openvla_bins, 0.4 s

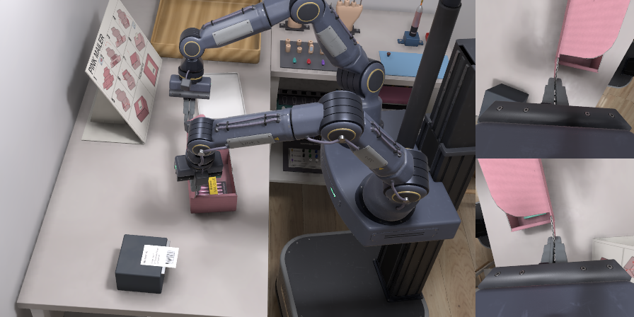R -138 -115 1864, -8 85 52, -100 -7 -4, 2. L -107 69 1681, -13 53 84, 97 -12 23, 2. Base. Camera 1393, 5 -71 -71

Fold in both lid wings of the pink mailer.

138 130 127 125 171 166 1 137 125 132 132 89 86 1 128 128 128
